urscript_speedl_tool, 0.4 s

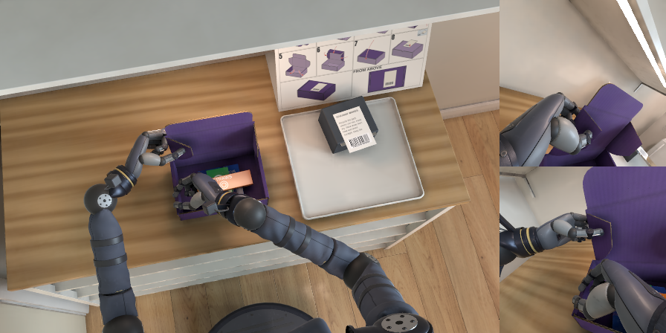R -173 1236 337, -76 63 -17, -23 -1 97, 3, tips 18 32 123, 17 57 123, 7 44 72, -10 40 65, -21 40 58. L -163 1142 445, 94 26 22, 19 13 -97, 7, tips 16 -31 123, 16 -62 124, 7 -43 69, -10 -41 62, -22 -40 56. Base. Camera 2115, 1 95 32, 100 -1 0

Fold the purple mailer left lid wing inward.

speedl(in_tool([0.000, 0.000, 0.000, 0.00, 0.00, 0.00]), a=5) # right
rq_move(227) # right
set_thumb([0.000, 0.000, 0.000]) # right
set_index([0.000, 0.000, 0.000]) # right
set_middle([0.000, 0.000, 0.000]) # right
set_ring([0.000, 0.000, 0.000]) # right
set_little([0.000, 0.000, 0.000]) # right
speedl(in_tool([-0.004, -0.004, 0.001, -0.03, -0.01, -0.13]), a=5) # left
rq_move(255) # left
set_thumb([0.001, -0.019, -0.005]) # left
set_index([0.003, 0.018, -0.004]) # left
set_middle([0.000, -0.002, -0.004]) # left
set_ring([0.001, -0.002, -0.004]) # left
set_little([0.001, -0.003, -0.004]) # left
set_base([0.000, 0.000, 0.000])
